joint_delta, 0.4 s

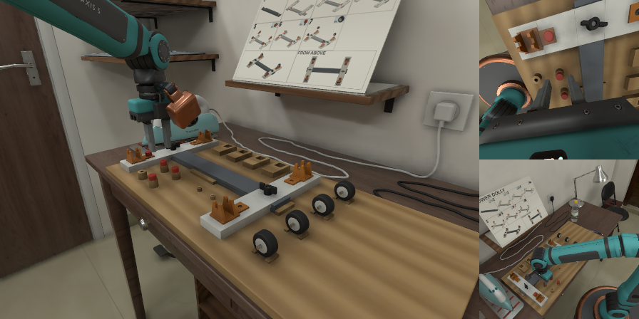R joints -53 -9 120 0 68 121, 356 385 851, 0 0 -100, 93 37 0, 32. Camera 315 -322 1084, 32 87 -38, 94 -35 -2

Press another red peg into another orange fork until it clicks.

R505501517498480498500
